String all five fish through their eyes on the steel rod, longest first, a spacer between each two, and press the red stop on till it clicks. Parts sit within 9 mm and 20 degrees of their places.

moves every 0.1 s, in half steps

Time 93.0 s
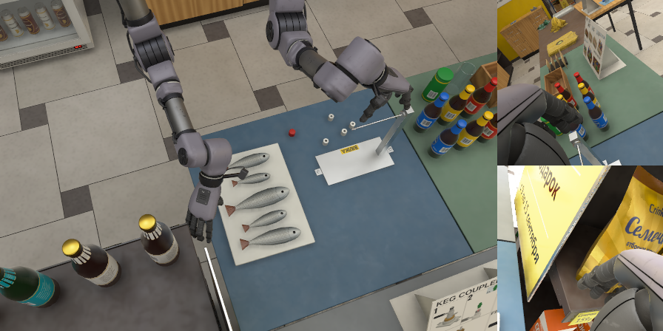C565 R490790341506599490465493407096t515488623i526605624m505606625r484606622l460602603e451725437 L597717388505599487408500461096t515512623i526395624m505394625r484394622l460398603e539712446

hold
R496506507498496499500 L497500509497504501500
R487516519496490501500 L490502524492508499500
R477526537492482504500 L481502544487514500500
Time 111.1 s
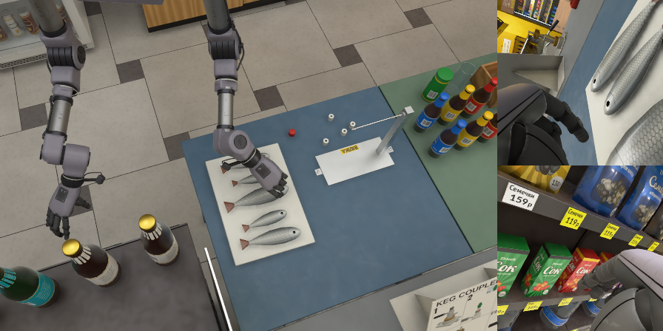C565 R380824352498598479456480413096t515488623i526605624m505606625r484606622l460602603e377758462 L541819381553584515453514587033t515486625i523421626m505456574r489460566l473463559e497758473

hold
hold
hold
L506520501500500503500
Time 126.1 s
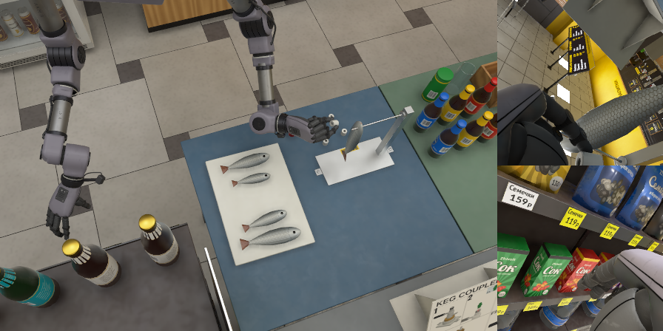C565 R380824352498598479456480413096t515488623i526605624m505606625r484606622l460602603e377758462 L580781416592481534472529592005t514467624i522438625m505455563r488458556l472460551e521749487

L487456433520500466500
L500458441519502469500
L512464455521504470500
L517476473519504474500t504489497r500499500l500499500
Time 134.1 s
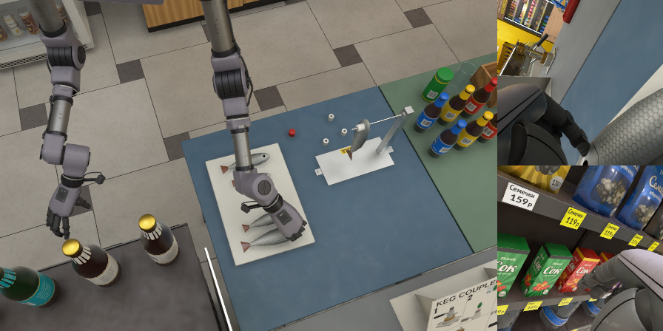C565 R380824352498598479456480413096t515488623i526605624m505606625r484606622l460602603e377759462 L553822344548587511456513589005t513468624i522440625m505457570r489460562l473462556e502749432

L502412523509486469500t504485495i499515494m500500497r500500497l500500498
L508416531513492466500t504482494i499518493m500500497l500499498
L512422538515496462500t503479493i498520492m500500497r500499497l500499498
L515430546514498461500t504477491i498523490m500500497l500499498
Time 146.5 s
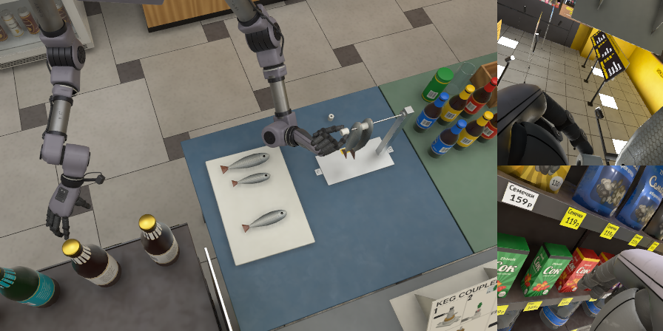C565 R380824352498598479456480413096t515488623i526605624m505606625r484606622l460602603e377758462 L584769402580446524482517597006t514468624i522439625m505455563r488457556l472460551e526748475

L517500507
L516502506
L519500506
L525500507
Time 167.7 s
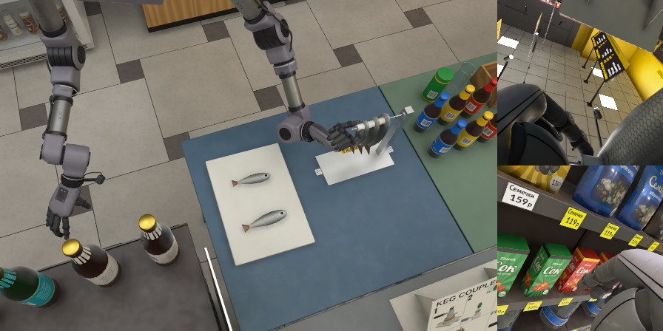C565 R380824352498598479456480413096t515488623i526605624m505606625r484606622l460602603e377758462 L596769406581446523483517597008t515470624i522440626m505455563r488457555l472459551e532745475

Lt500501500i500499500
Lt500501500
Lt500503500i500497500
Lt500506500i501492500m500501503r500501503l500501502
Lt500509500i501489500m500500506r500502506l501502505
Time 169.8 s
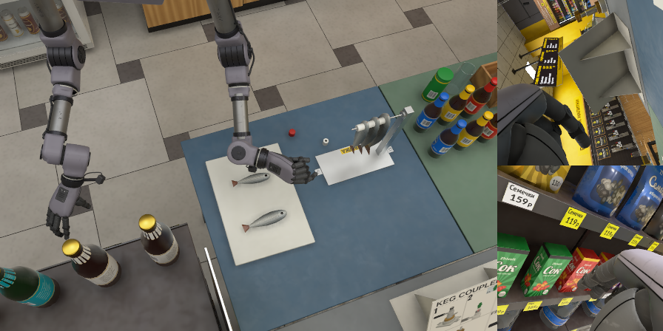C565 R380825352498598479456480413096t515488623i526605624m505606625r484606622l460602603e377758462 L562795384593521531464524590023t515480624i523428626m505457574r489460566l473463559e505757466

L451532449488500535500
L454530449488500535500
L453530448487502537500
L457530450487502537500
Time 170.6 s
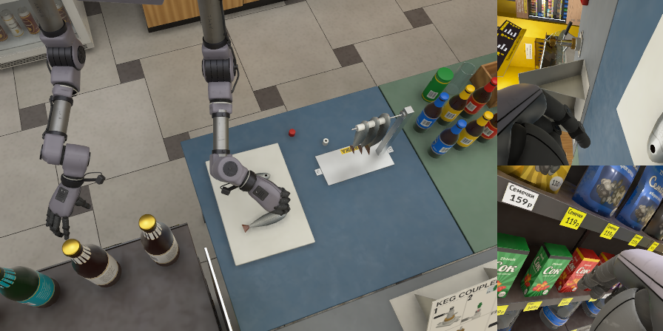C565 R380824352498598479456480413096t515488623i526605624m505606625r484606622l460602603e377758462 L543811362567570523453518586023t515480624i523428626m505457574r489460566l473463559e493757451

L478536469487500534500
L489532481488500528500
L499526491492500523500
L503516498495500513500
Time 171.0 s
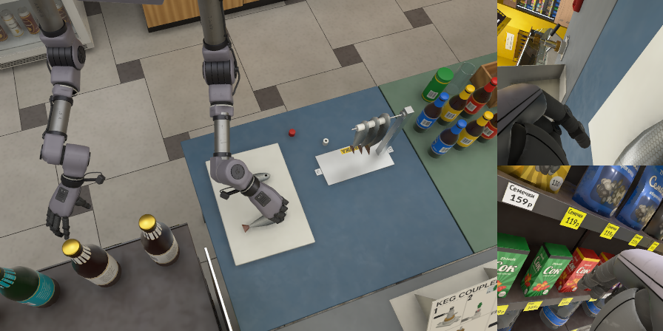C565 R380825352498598479456480413096t515488623i526605624m505606625r484606622l460602603e377758462 L540818358553583517449514585023t515480624i523428626m505457574r489460566l473463559e494756448

hold
hold
hold
L507526503t500497500i500504500
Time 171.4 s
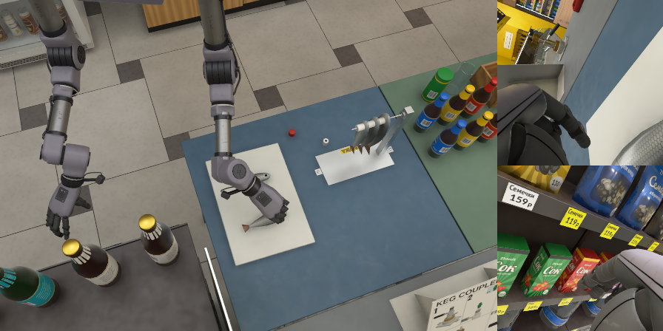C565 R380824352498598479456480413096t515488623i526605624m505606625r484606622l460602603e377758462 L541819358552584516449515585023t515480624i523428626m505457574r489460566l473463559e494756448

L512550506501502502500t500495500i500506500
L512550506
L510536503500500500500t500496500i500506500
L506518501t500496500i500506500
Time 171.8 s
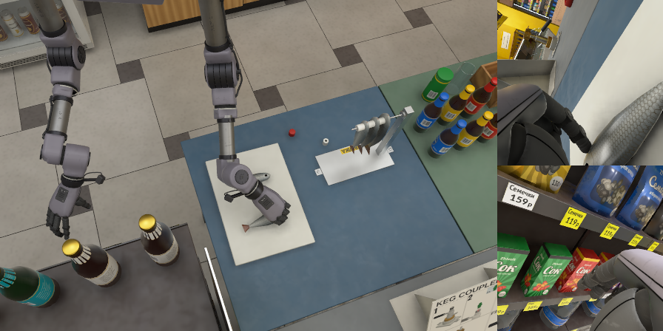C565 R380824352498598479456480413096t515488623i526605624m505606625r484606622l460602603e377758462 L543828359552584517449514585014t515475624i522435626m505457574r489460566l473463559e495755445

Lt500501500i500502500
Lt501494499i500507498m500500499
L501502502t501487497i499513496m500500497r500500497l500500498
Lt502484496i499516494
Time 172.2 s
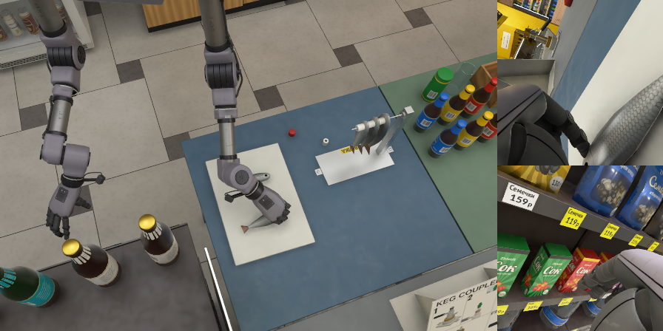C565 R380825352498598479456480413096t515488623i526605624m505606625r484606622l460602603e377758462 L543829359552584517450514585007t514471624i522441625m505457572r489460564l473462558e496755444

Lt501489498i499510497m500500497r500500497l500500497
Lt502492499i500507498m500500497r500500497
Lm500500497l500500498
Lt502492498i499508497m500500497r500500497l500500498
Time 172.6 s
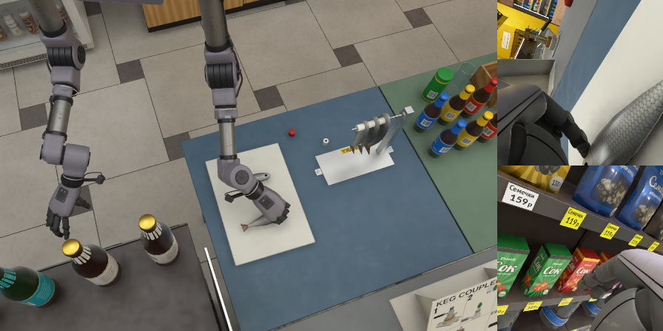C565 R380824352498598479456480413096t515488623i526605624m505606625r484606622l460602603e377758462 L543829359552584517450514585007t514470624i522440625m505456569r489460561l473462556e496755444

L500498500t502491497i499509496m500500497r500499497l500500498
L500496500502500499500t502489497i499511496m500500497l500499498
L501486502503500490500m500500497r500499498l500499498
L502474503504500482500
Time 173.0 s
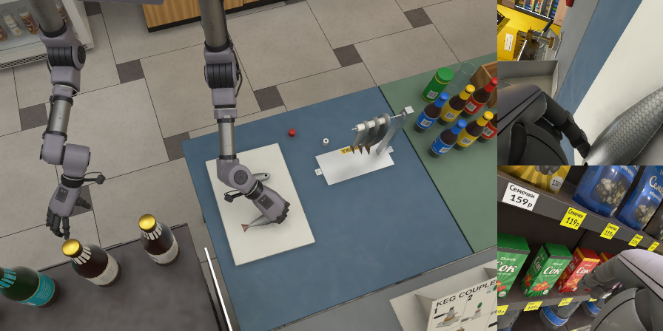C565 R380824352498598479456480413096t515488623i526605624m505606625r484606622l460602603e377758462 L544826360556581518450515585006t514470624i522441625m505456565r488459558l473462553e495755444

L505462511509500474500m500499498r500499498l500499498
L513454518512500469500
L520450525513502466500t503488497i499512496m500499498r500499499
L527450530514502465500t503485496i499515495r500499499l500499499
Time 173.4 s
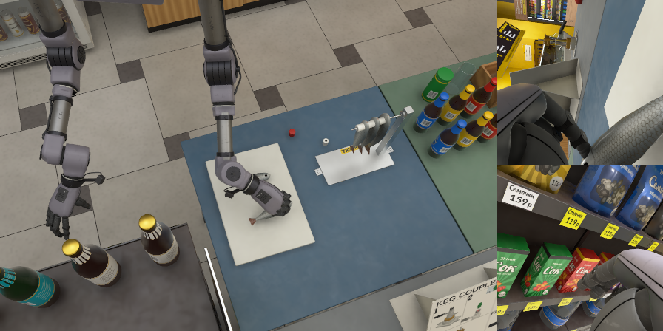C565 R380824352498598479456480413096t515488623i526605624m505606625r484606622l460602603e377758462 L548815364573564524455519587007t514470624i522441625m505455563r488458556l472461552e495756448

L531450537513500463500t503483495i498517494
L534452537512500465500t503480494i498519492
L535452539513500463500t504478492i498521490
L536452540513500463500t505476491i498523488
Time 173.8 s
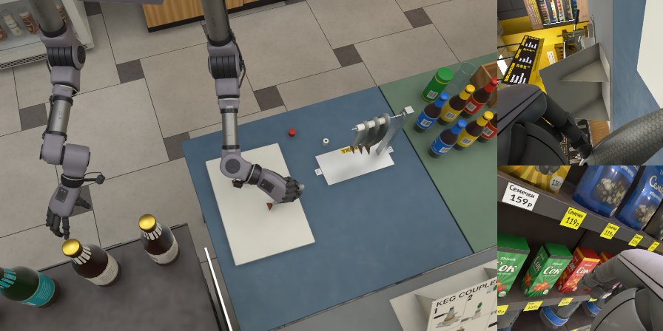C565 R380825352498598479456480412096t515488623i526605624m505606625r484606622l460602603e377758462 L555804373587540529461521589005t513469624i521442625m505455562r488457556l472460551e498757454

L535452539513500466500
L537452538512500465500i498523489
L538452539513500463500t506484495i499516493
L536452540513502463500t506481494i499518492
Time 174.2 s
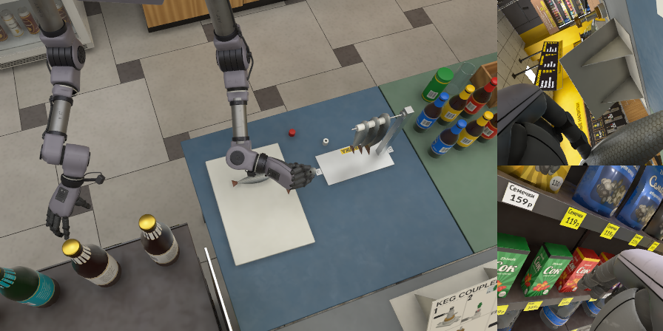C565 R380824352498598479456480412096t515488623i526605624m505606625r484606622l460602603e377758462 L564792382594513531467522592005t513469624i521442625m505455562r488457556l472460551e504757462

L536452540513502463500t505489497i499511496
L536452540512500465500
L538452539512500465500t503490497i499510496
L538454539512500465500
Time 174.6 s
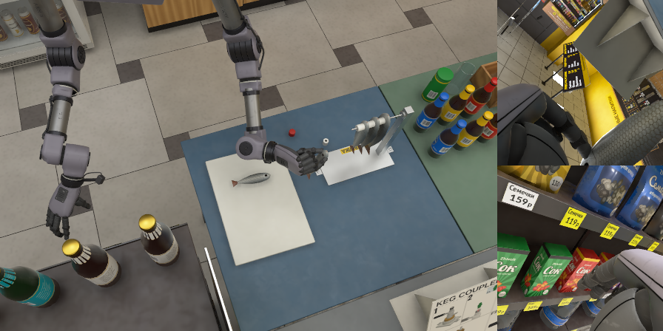C565 R380824352498598479456480412096t515488623i526605624m505606625r484606622l460602603e377758462 L572780390594485530474522594007t515470624i521441625m505455562r488457556l472460551e512755469

L538456539512500465500
L537458538512500465500
L537464535513500463500
L535472529513500466500
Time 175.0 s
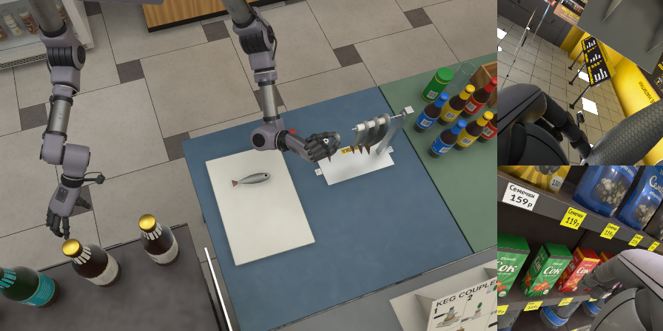C565 R380825352498598479456480412096t515488623i526605624m505606625r484606622l460602603e377758462 L579771398587458526480519596007t515470624i521441625m505455562r488457556l472460551e521751475

L530482521512500472500
L521492512509500479500
L511498505
hold
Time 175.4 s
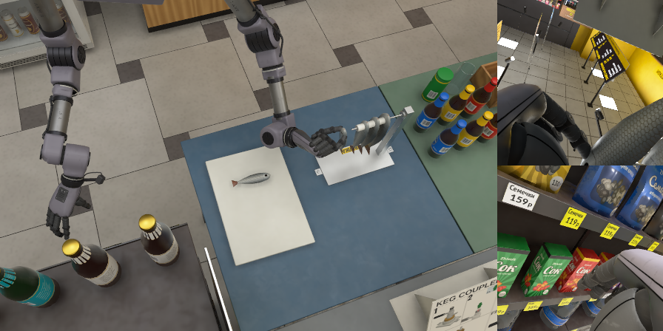C565 R380824352498598479456480413096t515488623i526605624m505606625r484606622l460602603e377758462 L583769400581446524482516597007t515470624i521441625m505455562r488457556l472460551e526749475

hold
hold
L502498503497500507500
L505498504497502512500
L508498504494502519500
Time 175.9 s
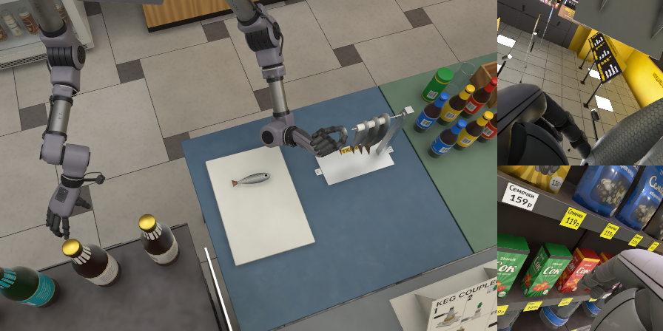C565 R380824352498598479456480413096t515488623i526605624m505606625r484606622l460602603e377758462 L583769401583450524482517597007t515470624i521441625m505455562r488457556l472460551e526748477

L508496504492502520500
L505496504494502519500
L505498504495502513500
L511500505497502507500
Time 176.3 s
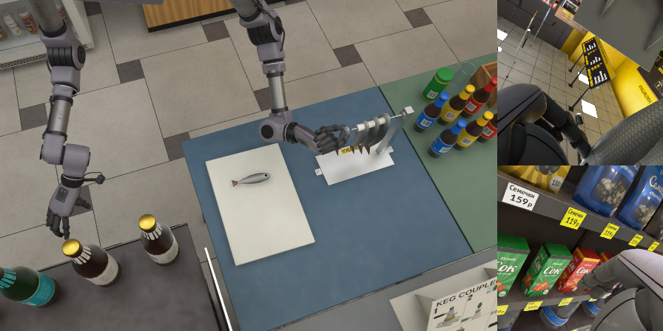C565 R380825352498598479456480412096t515488623i526605624m505606625r484606622l460602603e377758462 L585768402590463525481519596007t515470624i521441625m505455562r488457556l472460551e528747481

L516498506
L519498506
L516500506
L510500503
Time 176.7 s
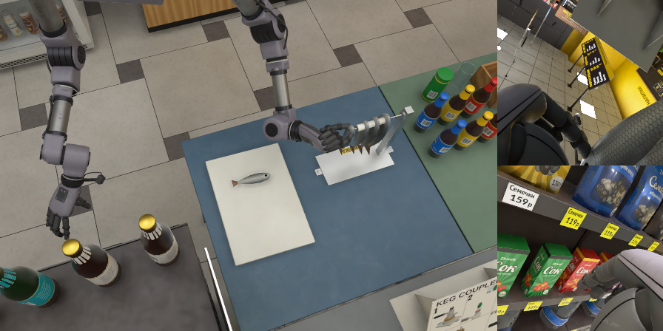C565 R380824352498598479456480413096t515488623i526605624m505606625r484606622l460602603e377758462 L589768403590464525481519596007t515470624i521441625m505455562r488457556l472460551e530745481

hold
hold
hold
L510500503
L520500508
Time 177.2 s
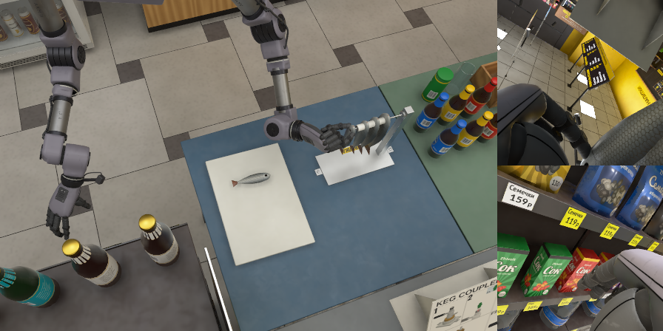C565 R380824352498598479456480413096t515488623i526605624m505606625r484606622l460602603e377758462 L590768403590464525481519596007t515470624i521441625m505455562r488457556l472460551e530745481

L524500510
L522500506t501492498i499508497
L515500504t501497499i500503499
Lt500501500i500499500
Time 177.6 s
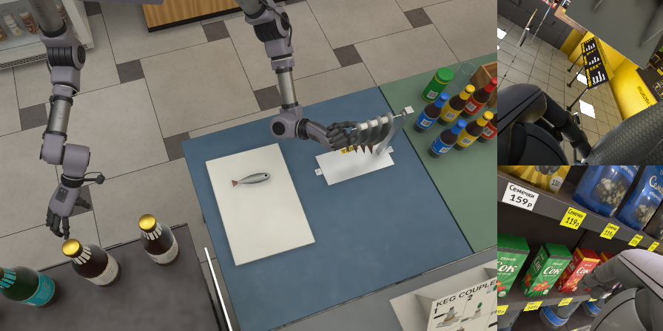C565 R380824352498598479456480413096t515488623i526605624m505606625r484606622l460602603e377758462 L594768405590464525481519596007t514470624i521441625m505455562r488457556l472460551e533744481

L503500500
Lt500501500i500499500
hold
Lt500503500i500497500
Lt501507500i501491500m500501503r500501503l500501502
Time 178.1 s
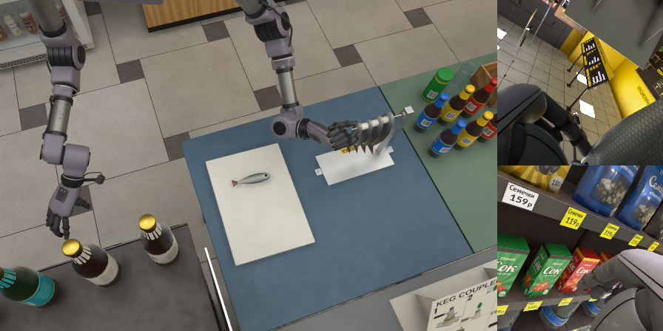C565 R380824352498598479456480413096t515488623i526605624m505606625r484606622l460602603e377758462 L595768405590464525481519596011t514473624i522439625m505455562r488457556l472460551e533743481

Lt501509500i501489500m500501506r500501505l501502505
Lt501505500i501492500r500501506l501502506
Lt500501500m500500506r500501506l500501505
L494502499501500504500m500500506r500501505l500500504
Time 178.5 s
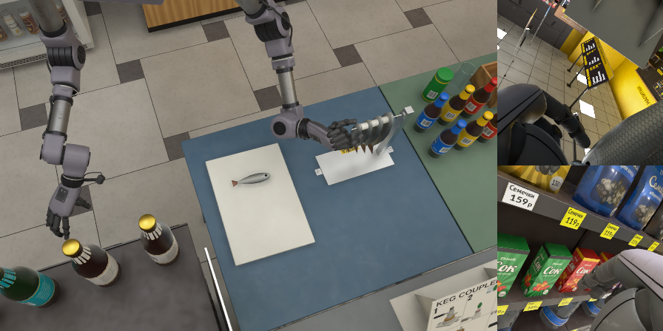C565 R380824352498598479456480413096t515488623i526605624m505606625r484606622l460602603e377758462 L595768405590464525481519596022t515480624i523428625m505456569r489459562l473462557e533743481

L482506496499500513500m500500505r500501504
L474514494498504521500m500500503
L471524494495506528500
L474534499495506533500
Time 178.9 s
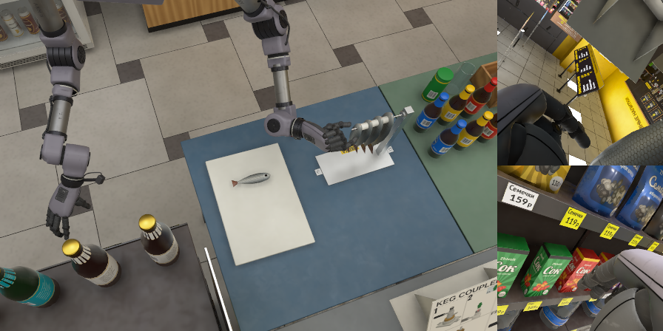C565 R380824352498598479456480413096t515488623i526605624m505606625r484606622l460602603e377758462 L590772404595478523481518597022t515479624i523428625m505456574r489460566l473462559e531744484

L479538505494508536500
L484540512495508533500
L488542518495508533500
L489542523493510535500
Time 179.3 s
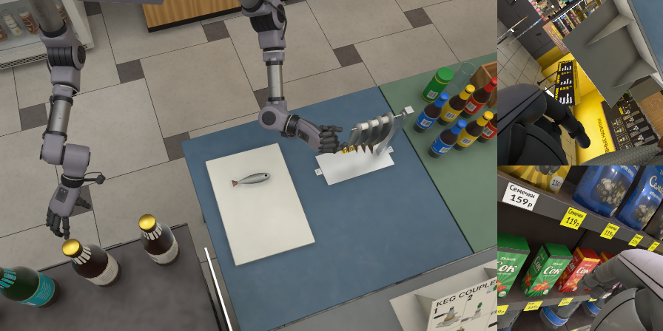C565 R380824352498598479456480413096t515488623i526605624m505606625r484606622l460602603e377758462 L586782406598505518482517597022t515479624i523428625m505456574r489460566l473462559e530743491

L491542526493510535500
L492544530495508533500
L493544535495508533500
L494544536493508535500
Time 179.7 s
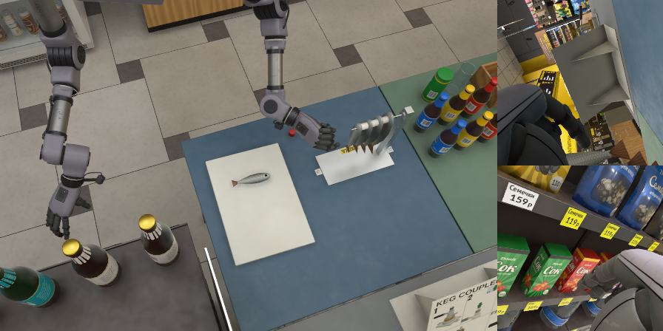C565 R380824352498598479456480412096t515488623i526605624m505606625r484606622l460602603e377758462 L584792412595530510484517597022t515479624i523428625m505456574r489460566l473462559e532738499

L495544541494508536500
L496544540496508535500
L496544540496508535500
L498544538494508536500
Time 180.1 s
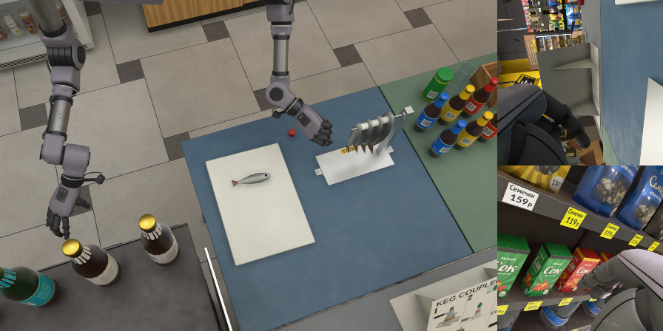C565 R380824352498598479456480412096t515488623i526605624m505606625r484606622l460602603e377758462 L583803420584554503485517597022t515479624i523428625m505456574r489460566l473462559e537730506

L501546539494508536500
L505546534496508535500
L507548527498506536500
L511544522499504533500
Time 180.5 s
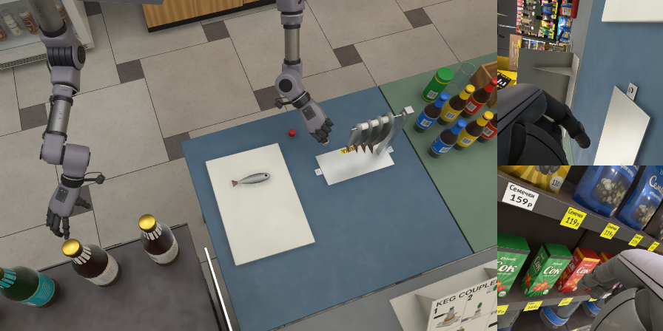C565 R380825352498598479456480412096t515488623i526605624m505606625r484606622l460602603e377758462 L583814427566575497486517598022t515479624i523428625m505456574r489460566l473462559e543723508

L511536515500504527500
L507526507502504520500
L504512499
hold
